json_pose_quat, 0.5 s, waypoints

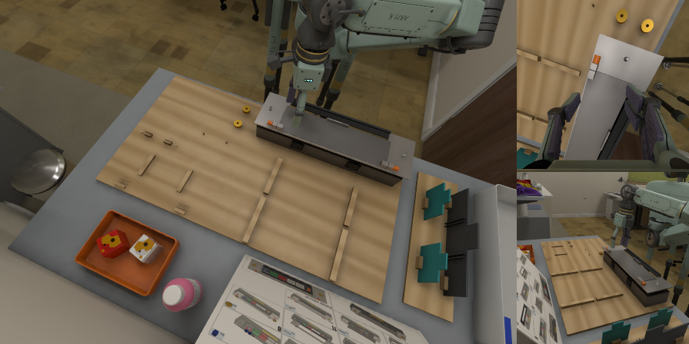R 500 -6 139, 11 -1 -99, -98 -18 -11, 73. Base. Camera 920 -17 624, -42 -7 -90, -24 97 4
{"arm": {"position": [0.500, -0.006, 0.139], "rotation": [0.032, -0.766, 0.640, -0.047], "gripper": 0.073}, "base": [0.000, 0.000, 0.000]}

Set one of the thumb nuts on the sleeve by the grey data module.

{"arm": {"position": [0.499, -0.142, 0.128], "rotation": [0.006, -0.876, 0.482, -0.019], "gripper": 0.036}}
